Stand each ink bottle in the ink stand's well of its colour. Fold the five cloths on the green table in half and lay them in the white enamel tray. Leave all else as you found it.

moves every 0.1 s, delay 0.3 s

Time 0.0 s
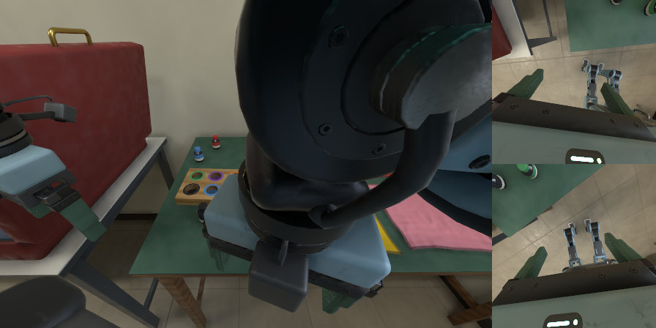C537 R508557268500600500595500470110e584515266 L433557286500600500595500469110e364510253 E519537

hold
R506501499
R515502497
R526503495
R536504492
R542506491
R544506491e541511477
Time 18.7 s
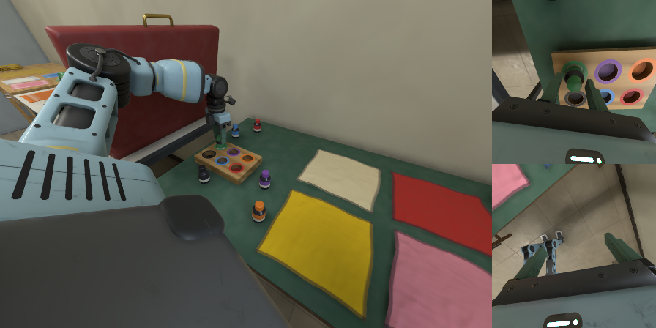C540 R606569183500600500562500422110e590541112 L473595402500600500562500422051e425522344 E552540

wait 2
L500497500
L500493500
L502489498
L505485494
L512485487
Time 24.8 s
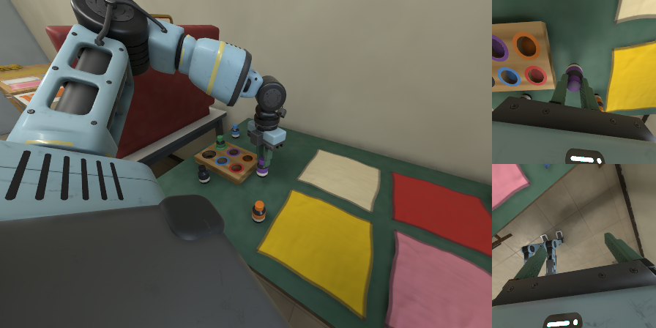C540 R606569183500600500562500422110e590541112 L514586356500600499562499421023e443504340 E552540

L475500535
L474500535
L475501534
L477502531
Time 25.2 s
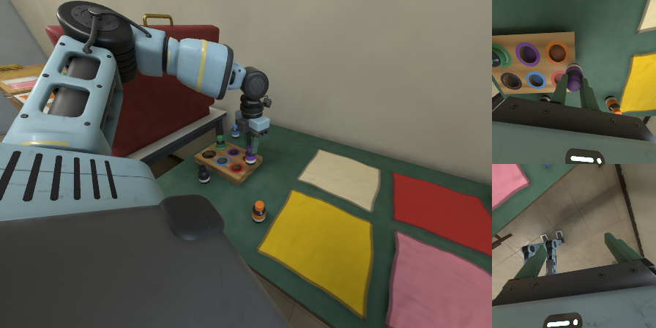C540 R606569183500600500562500422110e590541112 L503584370501600500562499422023e435508341 E552540

L480504527
L486506520
L491506513
L494505508
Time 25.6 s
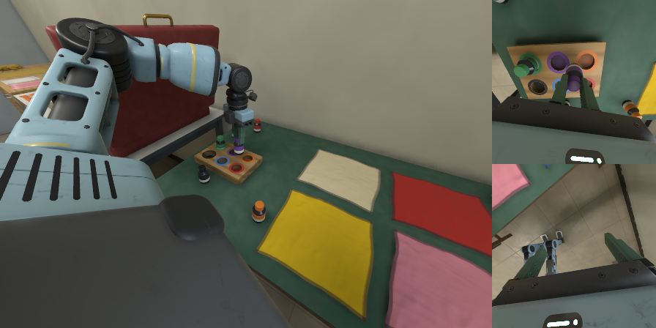C540 R606569183500600500562500422110e590541112 L493584384501600500562499422023e430513342 E552540

L497503504
L499502501
hold
hold
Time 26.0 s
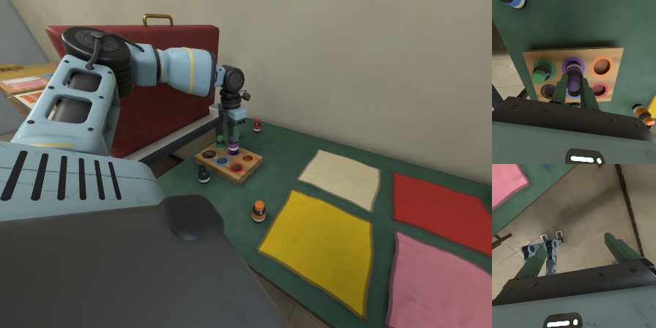C540 R606569183500600500562500422110e590541112 L488586391501600500562499422023e429516343 E552540

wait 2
L501501500
L501502500
L500502499
L500503499
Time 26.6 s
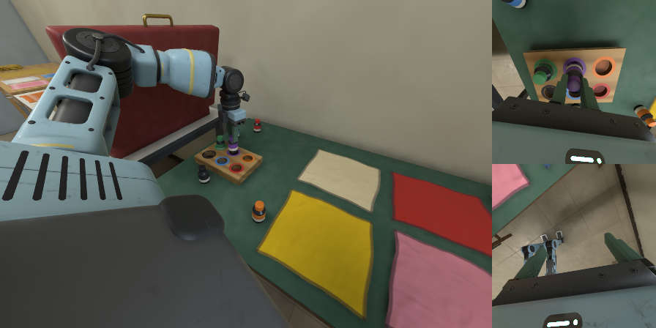C540 R606569183500600500562500422110e590541112 L487587391501600500562500422023e429516343 E552540

L500504500
L500505500
L500505500
L500506500
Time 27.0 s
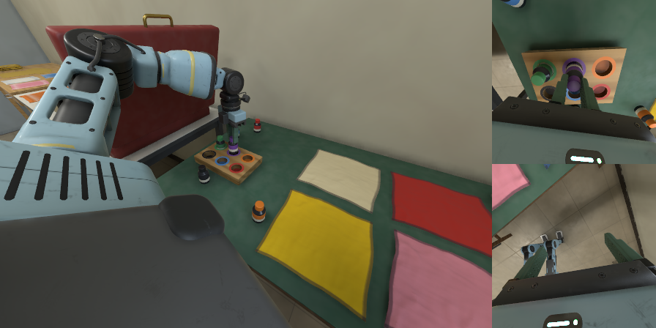C540 R606569183500600500562500422110e590541112 L488589391501600500562500422023e429516343 E552540

L500507500
L500507500
L500507500
L500506500
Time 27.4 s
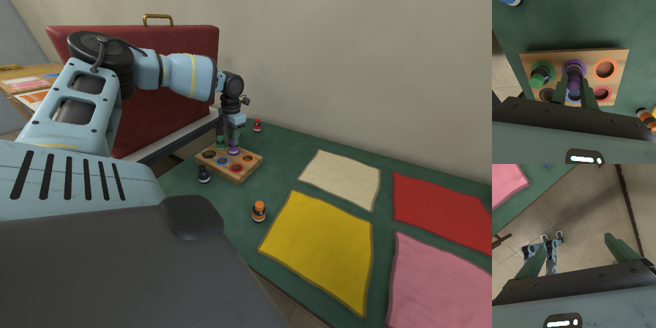C540 R606569183500600500562500422110e590541112 L488591391501600500562500422023e430517344 E552540

L500504500
hold
hold
L500501500500500500527
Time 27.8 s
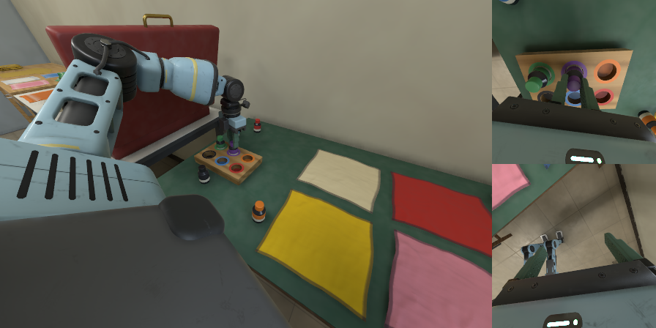C540 R606569183500600500562500422110e590541112 L488594391501600500562500422023e430518344 E552540

hold
hold
hold
hold
hold
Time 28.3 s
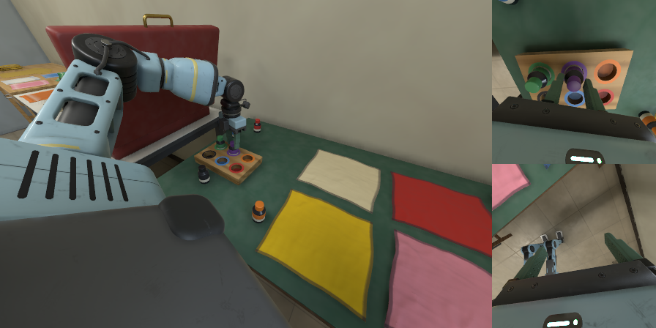C540 R606569183500600500562500422110e590541112 L488594391501600500562500422037e430518344 E552540

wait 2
L500497500
L500493499
L501489496
L503486492
L506486483
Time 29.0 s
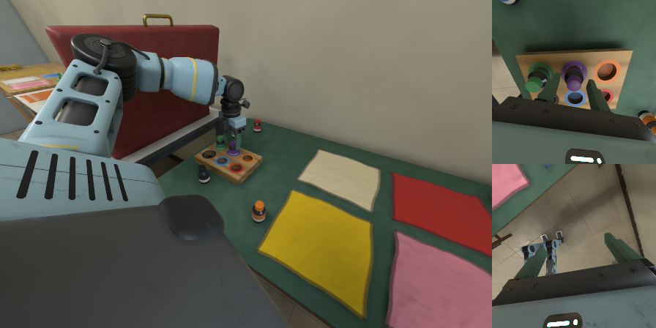C540 R606569183500600500562500422110e590541112 L488593391501600500562500422050e430518344 E552540

L508488474
L510493465e494489494
L513496459e496489494
L514498456
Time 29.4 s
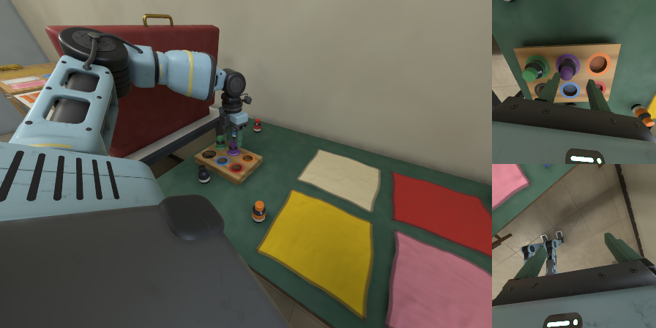C540 R606569183500600500562500422110e590541112 L490588385501600500562500422050e428516343 E552540

L514499456
L514500455
L514500455
L514500455
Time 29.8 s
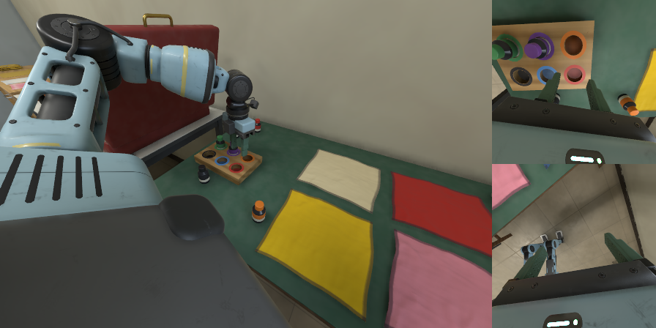C540 R606569183500600500562500422110e590541112 L495586367500600501563500422050e426511340 E552540

L514499455
L514500455
L514500455
L513501457
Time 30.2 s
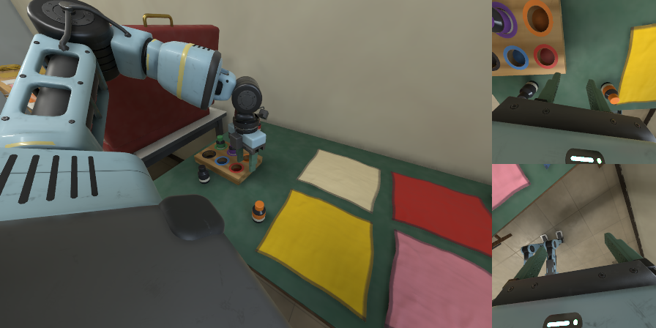C540 R606569183500600500562500422110e590541112 L501586348500600501563501422050e428506339 E552540

L512502460
L510506468
L508510476e519500502
L505514485499500500500e513509508
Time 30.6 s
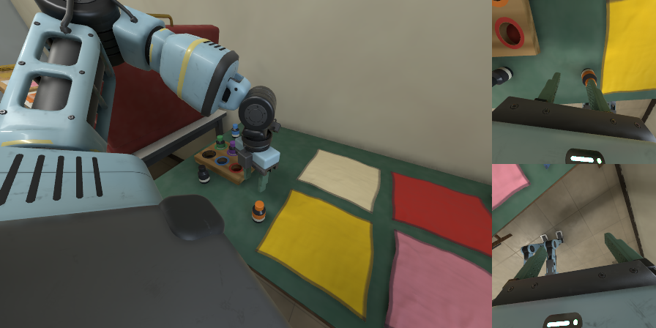C540 R606569183500600500562500422110e590541112 L507586328500600501563501422050e437499337 E552540

L502517493e509511508
L501517498
L500514500
L500510500
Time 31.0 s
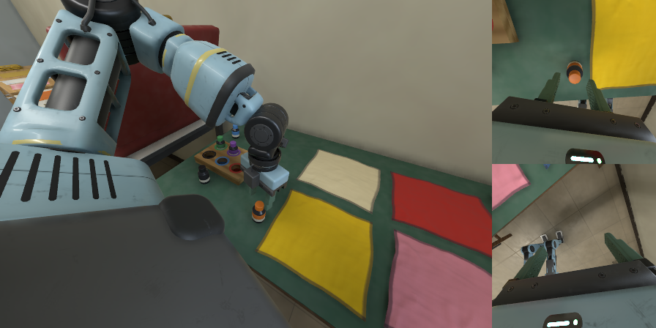C540 R606569183500600500562500422110e590541112 L510592319500600500563500422050e445499337 E552540

L499507500
hold
hold
L501499500500500500496
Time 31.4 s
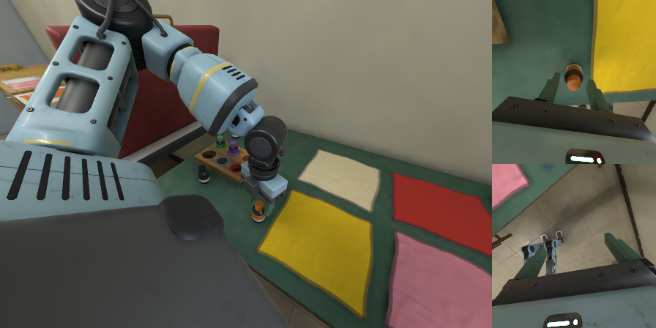C540 R606569183500600500562500422110e590541112 L510597319500600500563500422050e448501339 E552540

hold
L500500500500500500496
hold
L500500500500500500496
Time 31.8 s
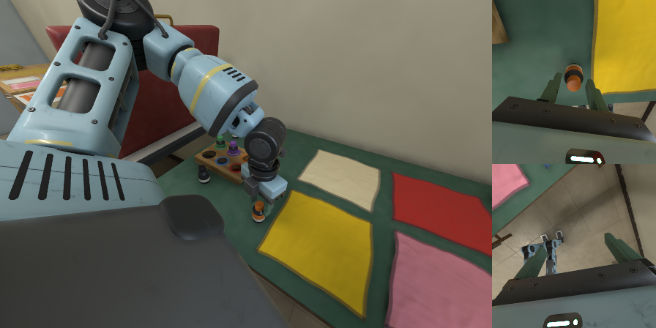C540 R606569183500600500562500422110e590541112 L510598319500600500563500422046e449501339 E552540

hold
L500500500500500500496
hold
L500500500500500500496
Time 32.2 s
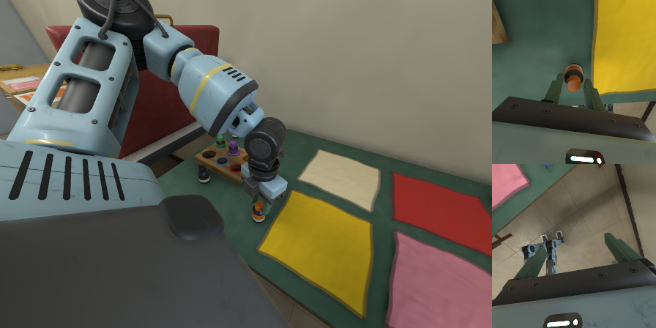C540 R606569183500600500562500422110e590541112 L510598319500600500563500422038e449501339 E552540

hold
L500500500500500500496
hold
L500500500500500500496
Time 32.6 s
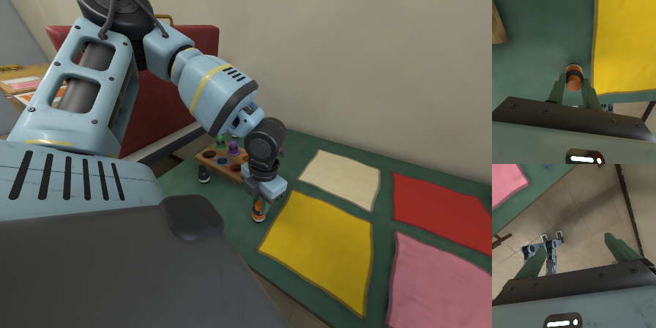C540 R606569183500600500562500422110e590541112 L510598319500600500563500422030e449501339 E552540

hold
L500500500500500500496
hold
hold
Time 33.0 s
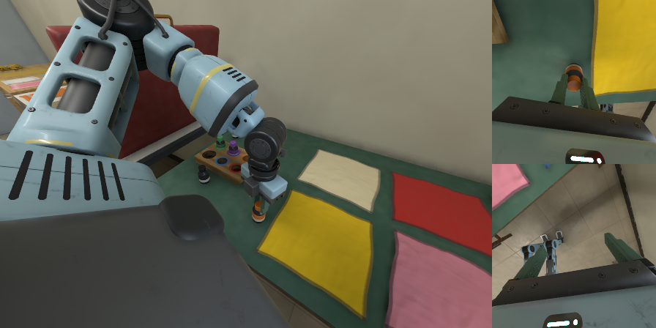C540 R606569183500600500562500422110e590541112 L510598319500600500563500422024e449501339 E552540

hold
L500497500
L500493500
L500487501
L500482503
L499479508
L498479514
L497482523
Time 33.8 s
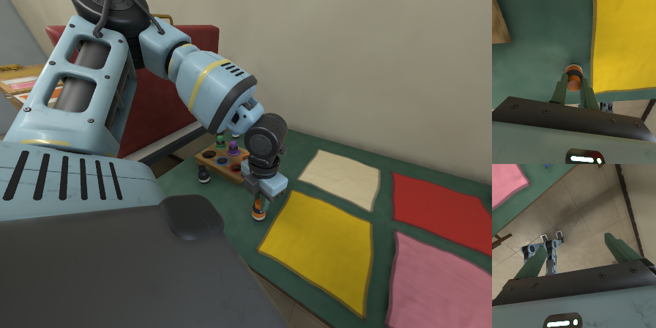C540 R606569183500600500562500422110e590541112 L510594319500600500563500422024e447500339 E552540

L496487531
L495494538
L495498542
L495500544
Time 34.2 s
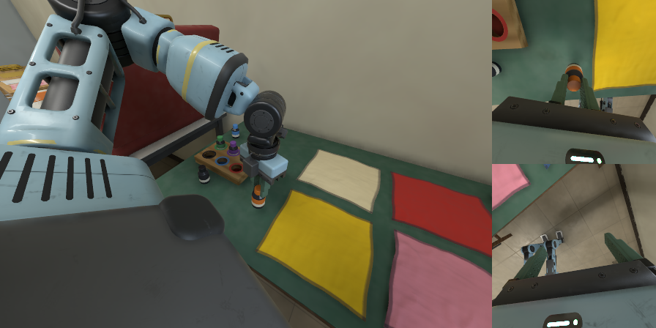C540 R606569183500600500562500422110e590541112 L509586325500600500563500422024e440500338 E552540

L494500545
L494500545
L495500544501501500500
L495501544
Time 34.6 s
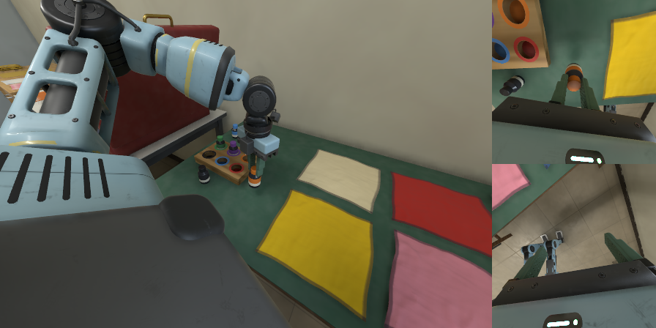C540 R606569183500600500562500422110e590541112 L507584343500600499563499422024e434505339 E552540

L495501544501500500500
L495502540
L495503534
L497505526
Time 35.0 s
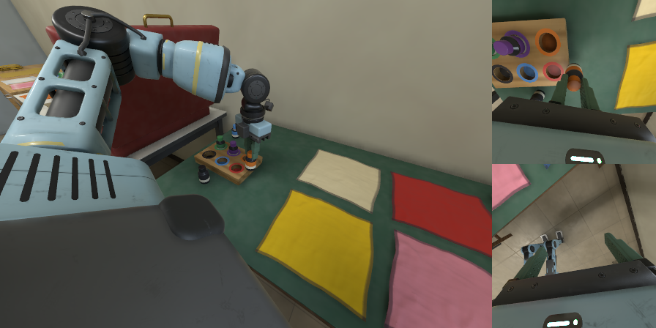C540 R606569183500600500562500422110e590541112 L505584363500600500562500421024e434509341 E552540

L498506518
L499505510
L500504505
hold
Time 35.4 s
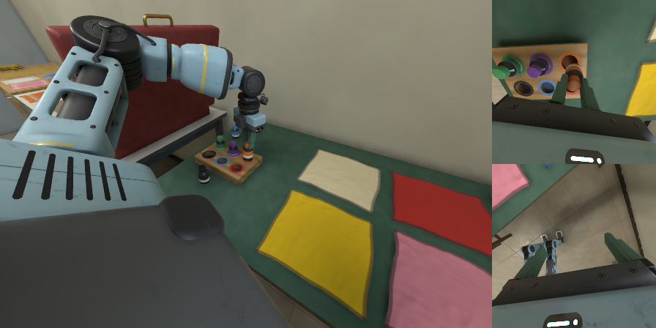C540 R606569183500600500562500422110e590541112 L503585378500600500562500422024e436512343 E552540

hold
hold
hold
L500501500
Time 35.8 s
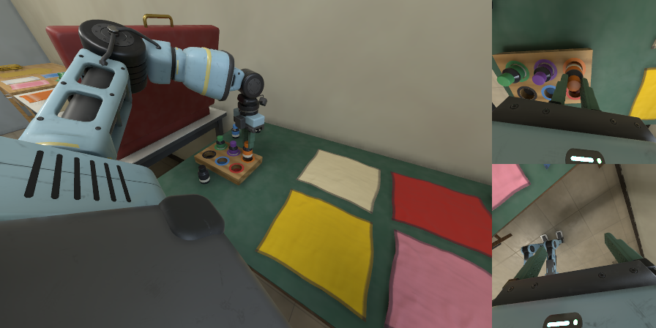C540 R606569183500600500562500422110e590541112 L502587381500600500562500422024e438513344 E552540

L500502500
L500503500
L500503500
L500504500
L500505500
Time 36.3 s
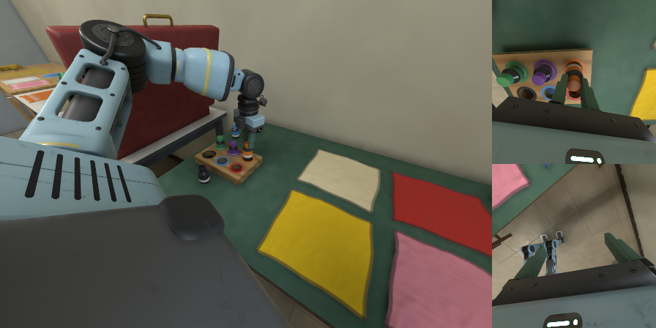C540 R606569183500600500562500422110e590541112 L502588381500600500562500422024e438513344 E552540

L500505500
L500506499
L500507499
L499507500
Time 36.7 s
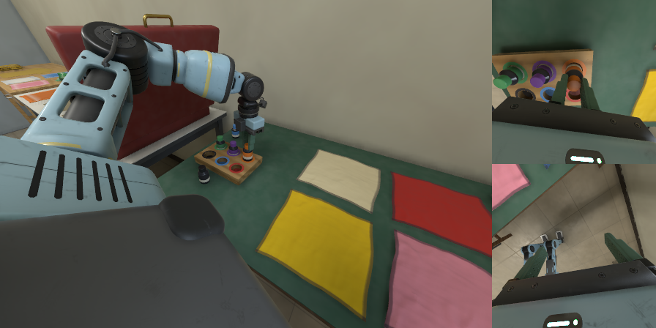C540 R606569183500600500562500422110e590541112 L502590381500600500562500422024e438514344 E552540

L500506500
L500505500
L500503500
hold
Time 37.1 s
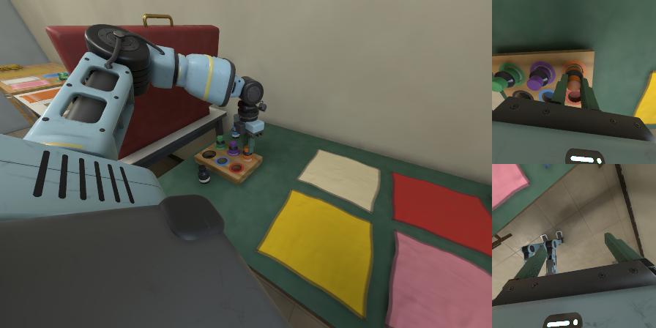C540 R606569183500600500562500422110e590541112 L502593381500600500562500422024e438515345 E552540

hold
L500501500500500500527
hold
hold
hold
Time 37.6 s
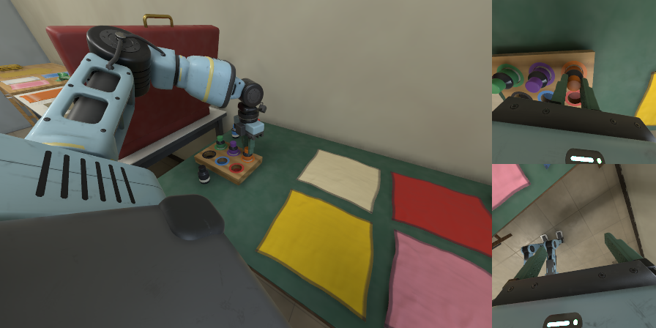C540 R606569183500600500562500422110e590541112 L502594381500600500562500422024e438515345 E552540

hold
hold
L500497500
L499493500
L496489498
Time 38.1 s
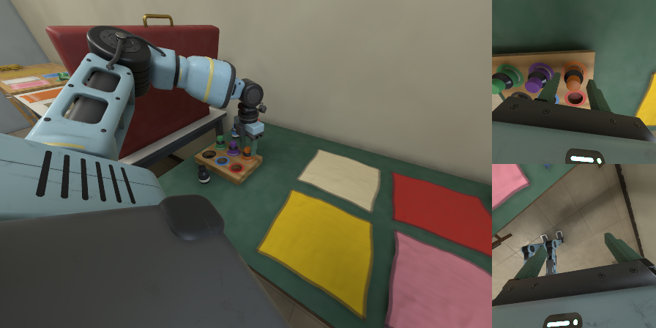C540 R606569183500600500562500422110e590541112 L502594381500600500562500422051e438515345 E552540

L492487495
L483487490
L474488485
L466492481
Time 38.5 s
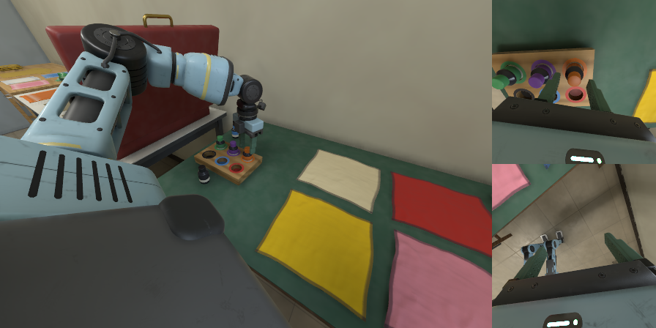C540 R606569183500600500562500422110e590541112 L501590380500600500562500422051e437515344 E552540

L462497479
L466500480
L471500483499499501500
L474500485
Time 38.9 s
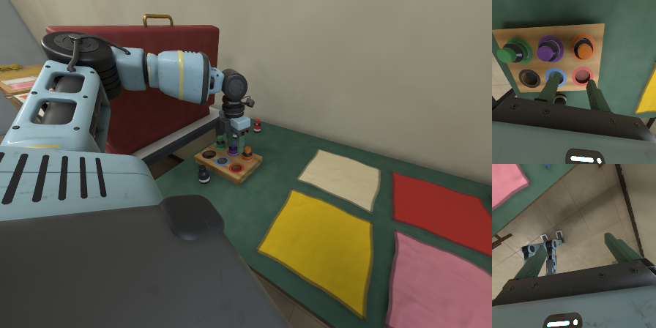C540 R606569183500600500562500422110e590541112 L491586374500600501562500422051e422517341 E552540

L477501486499500501500
L480502487e491577495
L480503488e497562492
L478503489e494544488
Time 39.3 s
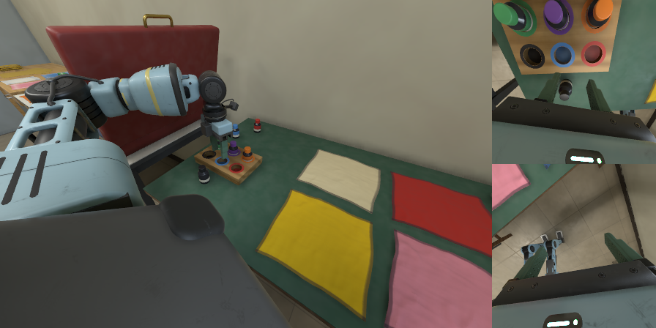C540 R606569183500600500562500422110e590541112 L476586366500600500562500422051e406534337 E552540

L478505489e490528486
L479509489e484515484
L484514492e485507486
L491517496e489503490
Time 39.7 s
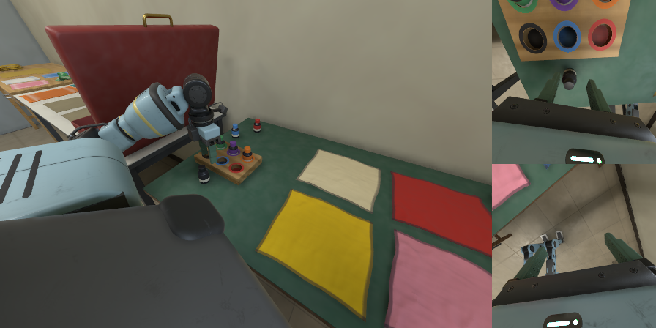C540 R606569183500600500562500422110e590541112 L468587360501600500562500422051e403562334 E552540

L496517498e491499493
L499515499e494496496
L500510500e496494498
L500506501e497495499
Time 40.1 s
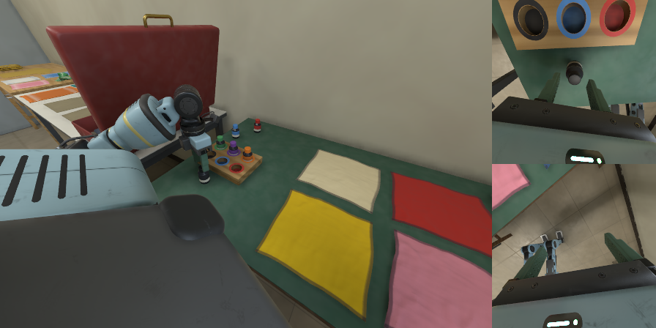C540 R606569183500600500562500422110e590541112 L463593357500600500562500422051e397567328 E552540

L500503501e497497499
L500501500
hold
L500500500500499500496
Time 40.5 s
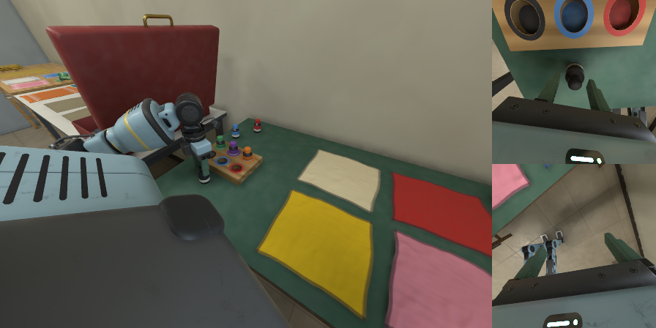C540 R606569183500600500562500422110e590541112 L462598357500600500562500421051e395565327 E552540

hold
L500500500500500500496
hold
L500500500500500500496
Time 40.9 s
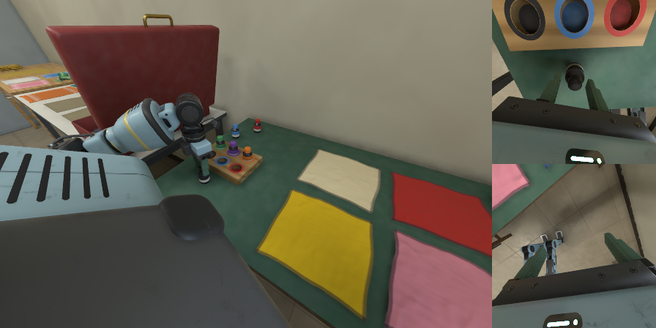C540 R606569183500600500562500422110e590541112 L462598357500600500563500422047e395565327 E552540

hold
L500500500500500500496
hold
L500500500500500500496
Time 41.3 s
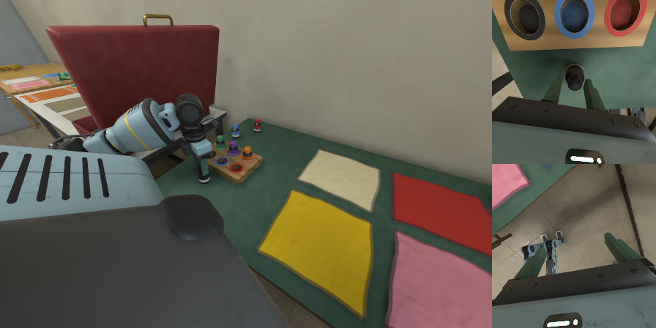C540 R606569183500600500562500422110e590541112 L462598357500600500562500422039e395565327 E552540

hold
L500500500500500500496
hold
L500500500500500500496
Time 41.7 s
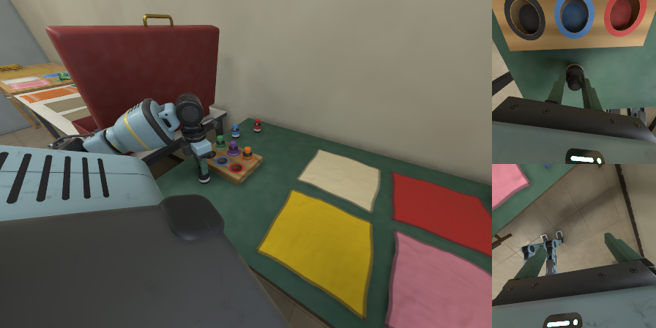C540 R606569183500600500562500422110e590541112 L462598357500600500562500422031e395565327 E552540

hold
L500500500500500500496
hold
hold
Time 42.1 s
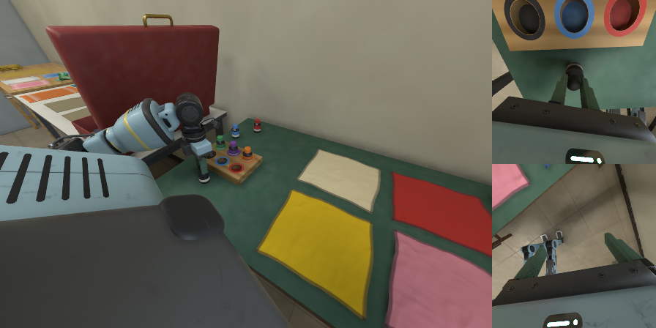C540 R606569183500600500562500422110e590541112 L463598357500600500562500422024e395565327 E552540

hold
L500497500
L500494500e498493501
L500488501e499488503
L500483502e501490504
L500479507e503488506
L500478513e505486508
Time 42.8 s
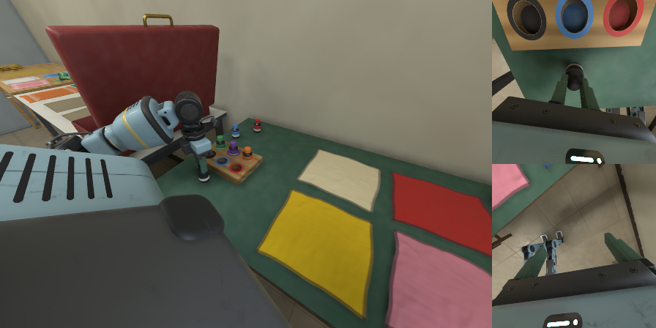C540 R606569183500600500562500422110e590541112 L462596357500600500562500422024e395563327 E552540

L500481521
L500487529
L500493535
L500498538
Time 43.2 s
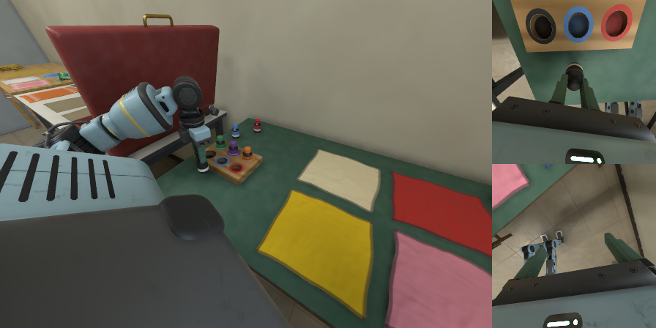C540 R606569183500600500562500422110e590541112 L462587361500600500562500422024e396558329 E552540

L500501536
L500505531
L500507524
L500507516
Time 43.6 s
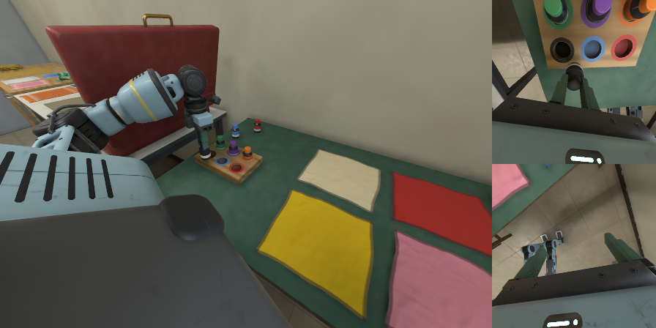C540 R606569183500600500562500422110e590541112 L462584375500600499562499422024e400550334 E552540

L500506508
L500504504
hold
hold
